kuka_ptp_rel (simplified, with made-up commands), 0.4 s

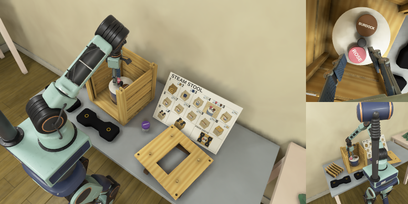R joints 17 52 43 99 -46 47 -68, 527 126 162, 0 2 -100, -90 -44 -1, 60. Torso joints 406. Base. Camera -162 -535 1116, 55 32 -78, 56 -82 6

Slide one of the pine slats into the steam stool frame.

PTP_REL {A1 1.47, A2 -6.49, A3 6.01, A4 -1.28, A5 3.60, A6 8.31, A7 -6.40}
